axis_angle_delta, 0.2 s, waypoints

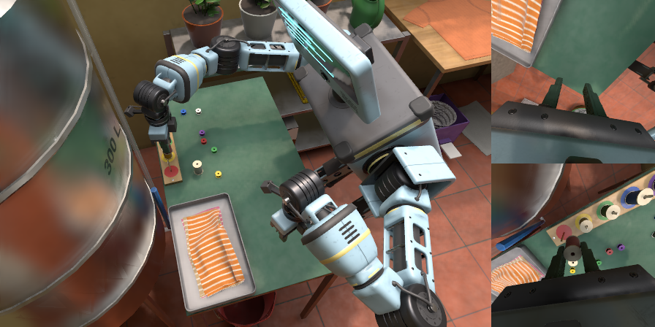R 647 -120 127, -1 0 -100, -25 -97 0, 29. L 380 272 164, 0 0 -100, -93 -36 0, 40. Base. Camera 588 579 983, -15 -54 -82, -96 27 0

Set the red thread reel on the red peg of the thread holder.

right position: 0.4 1.9 -0.3; rotation: 0.45 -0.72 0.53 0.3; gripper: 2.6
left position: 0.0 0.0 0.0
base: 0.0 0.0 0.0
